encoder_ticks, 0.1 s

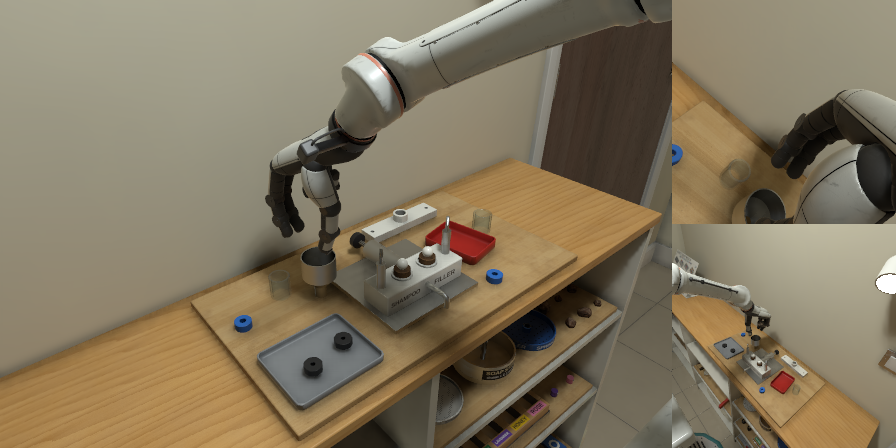R joints -13 9 109 -14 29 2, 656 147 143, 1 0 -100, 99 15 1, 56, tips 22 28 177, 33 105 178, 9 105 178, -14 57 94, -30 56 83. Torso joints 504. Base. Camera 63 507 577, 70 -49 -52, -59 -81 -4
1901,2148,3284,1888,2380,2071,56,22,28,177,33,105,178,9,105,178,-14,57,94,-30,56,83,504,0,0,2048

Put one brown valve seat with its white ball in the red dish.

1964,2073,3343,2048,2400,1822,56,22,28,177,33,105,178,9,104,178,-14,57,93,-30,55,84,504,0,0,2048
